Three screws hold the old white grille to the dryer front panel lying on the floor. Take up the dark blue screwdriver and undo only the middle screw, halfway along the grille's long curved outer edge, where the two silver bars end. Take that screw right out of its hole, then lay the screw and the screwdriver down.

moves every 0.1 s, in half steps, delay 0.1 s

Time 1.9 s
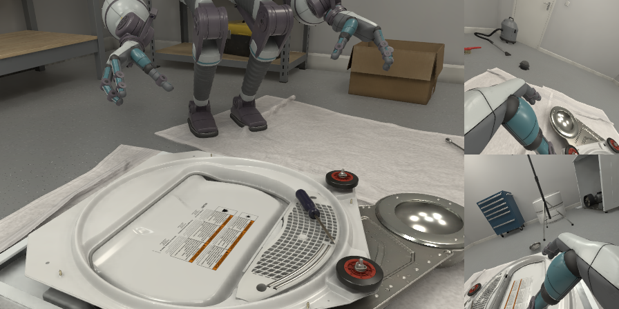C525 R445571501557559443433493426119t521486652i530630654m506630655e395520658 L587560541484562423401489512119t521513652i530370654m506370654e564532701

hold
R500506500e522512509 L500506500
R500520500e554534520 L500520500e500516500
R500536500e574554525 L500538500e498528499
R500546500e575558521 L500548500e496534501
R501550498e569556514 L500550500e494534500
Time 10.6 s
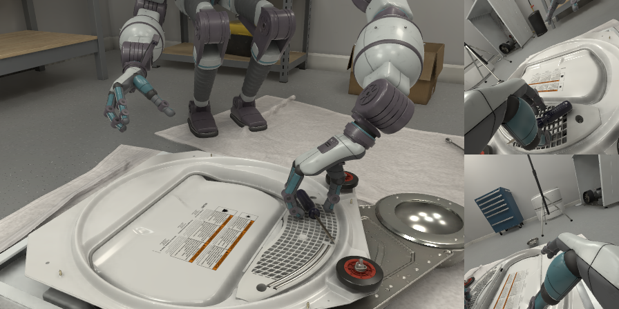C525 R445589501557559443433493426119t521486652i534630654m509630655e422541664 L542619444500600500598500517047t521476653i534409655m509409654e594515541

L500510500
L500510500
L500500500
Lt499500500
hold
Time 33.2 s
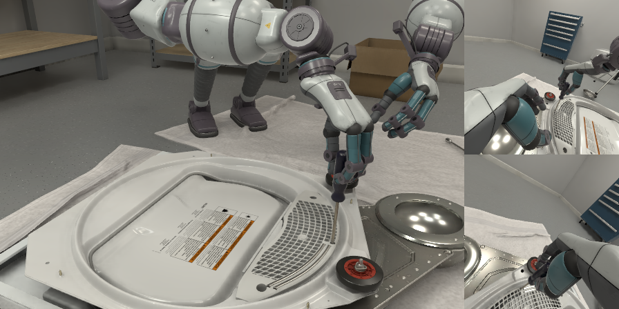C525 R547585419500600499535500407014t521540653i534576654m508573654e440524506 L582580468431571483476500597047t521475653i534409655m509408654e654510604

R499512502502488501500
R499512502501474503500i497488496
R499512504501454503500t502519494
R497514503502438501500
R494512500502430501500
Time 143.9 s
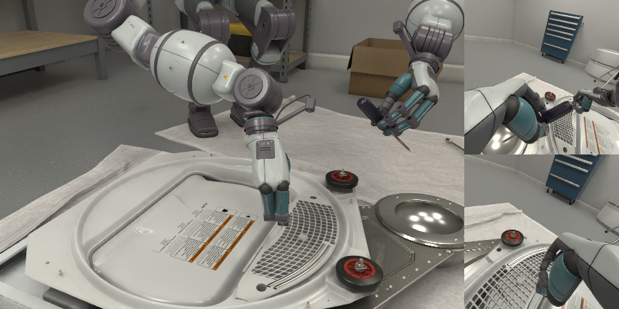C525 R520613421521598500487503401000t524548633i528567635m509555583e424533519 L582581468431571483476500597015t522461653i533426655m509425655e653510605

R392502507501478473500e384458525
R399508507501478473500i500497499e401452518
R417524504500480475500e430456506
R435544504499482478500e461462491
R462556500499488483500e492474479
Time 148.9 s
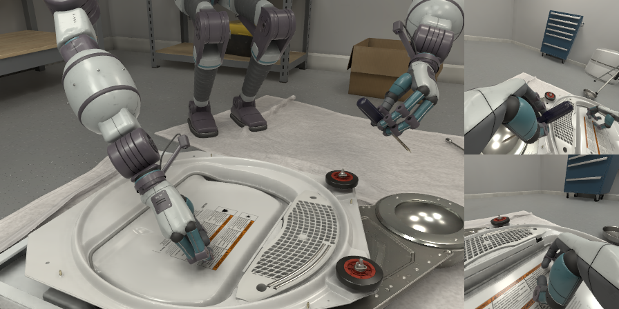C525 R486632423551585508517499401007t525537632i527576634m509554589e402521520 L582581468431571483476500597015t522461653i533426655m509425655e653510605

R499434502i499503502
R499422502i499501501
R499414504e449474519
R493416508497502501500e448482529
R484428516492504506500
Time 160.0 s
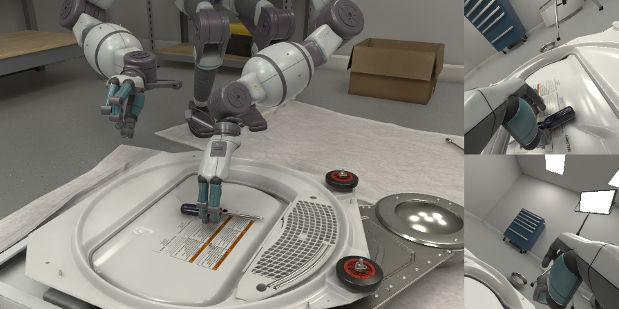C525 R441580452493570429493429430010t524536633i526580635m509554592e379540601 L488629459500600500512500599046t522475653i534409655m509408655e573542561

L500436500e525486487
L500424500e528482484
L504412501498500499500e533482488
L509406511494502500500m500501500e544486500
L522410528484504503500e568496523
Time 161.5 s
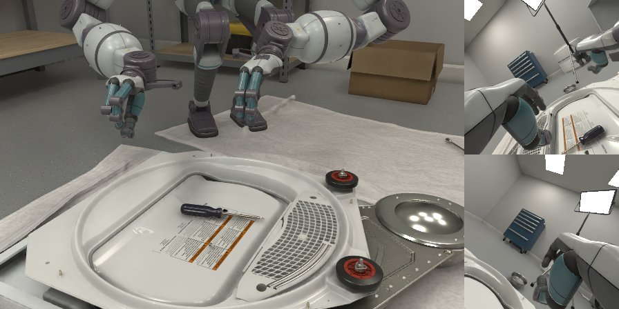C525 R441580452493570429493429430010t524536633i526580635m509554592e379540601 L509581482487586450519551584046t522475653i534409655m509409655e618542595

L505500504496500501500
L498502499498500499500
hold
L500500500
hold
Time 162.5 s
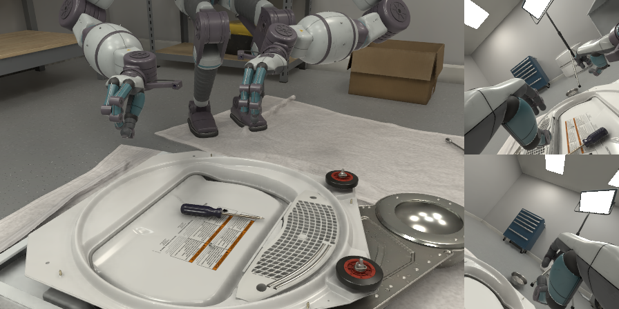C525 R441580452493570429493429430010t524536633i526580635m509554592e379540601 L511580483486583446520555581046t522475653i534409655m509409655e620542599

hold
hold
hold
hold
hold
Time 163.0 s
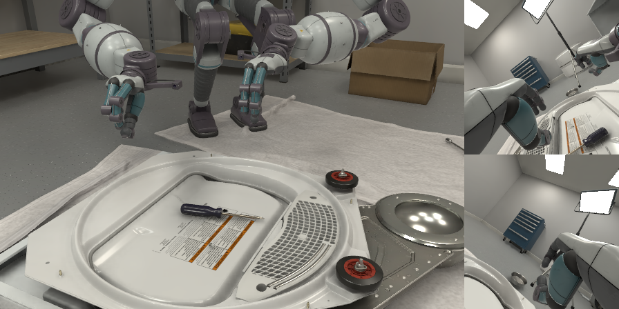C525 R441580452493570429493429430010t524536633i526580635m509554592e379540601 L511580483486583446520555581046t522475653i534409655m509409655e620542599

done
